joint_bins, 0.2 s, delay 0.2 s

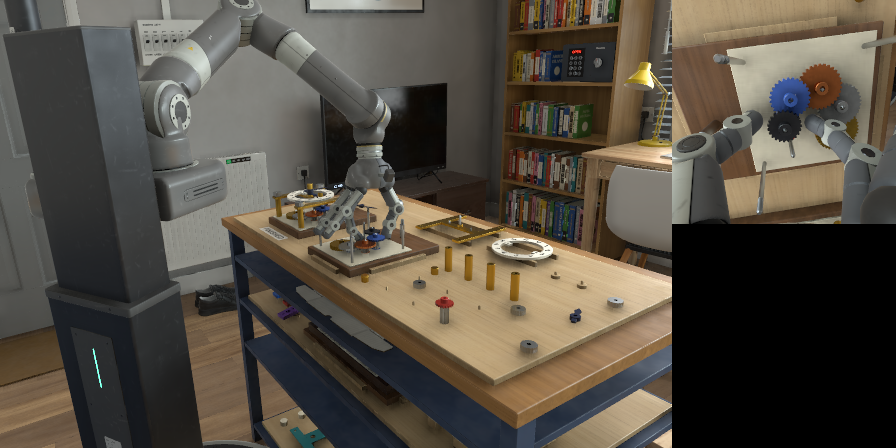R joints -12 59 -62 118 44 58 121, 393 -308 66, -14 -7 -99, -75 66 6, 48, tips 0 -37 176, 30 125 157, 0 34 178, -30 125 157. Torso joints 834. Base. Camera -692 -810 461, 84 46 -30, 47 -88 -5

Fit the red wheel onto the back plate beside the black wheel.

124 119 117 129 113 137 129 80 128 128 128 128 128 128 128 128 128 128 128 128 128 128 128 128
